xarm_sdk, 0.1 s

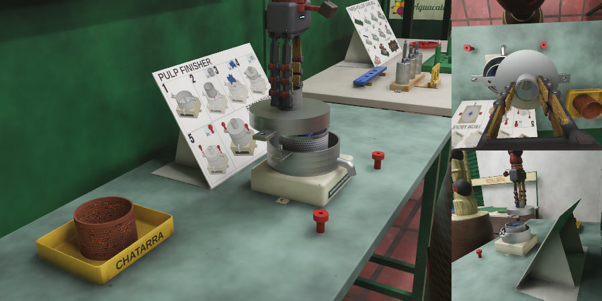R 479 -130 244, 0 1 -100, 29 96 1, 50. Base. Camera 311 824 510, 29 -88 -37, -96 -29 -5
arm.set_servo_cartesian([479.4, -130.5, 243.9, 179.2, 0.0, 163.1])
arm.set_gripper_position(322)
base.move(0.0, 0.0, 0.0)

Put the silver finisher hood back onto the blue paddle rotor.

arm.set_servo_cartesian([468.8, -192.6, 232.4, 180.0, 0.1, 163.0])
arm.set_gripper_position(260)
base.move(0.1, 0.1, 0.0)
